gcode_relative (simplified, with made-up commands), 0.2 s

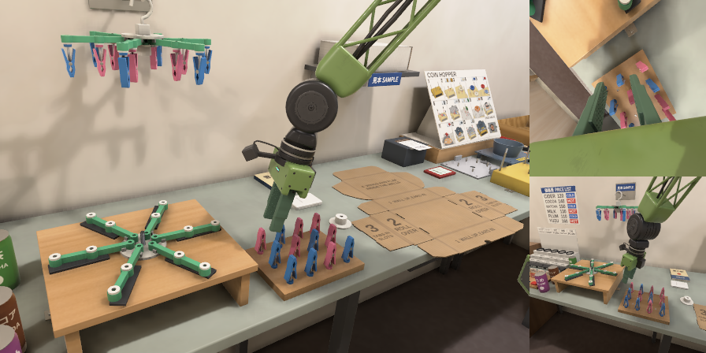R 786 61 118, 22 8 -97, 33 -94 0, 38. Base. Camera 752 712 497, 8 -92 -40, -99 -11 7

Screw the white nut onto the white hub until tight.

G91 G1 X-28.2 Y-40.1 Z-6.9 A-0.9 B1.7 C9.8 S38.3
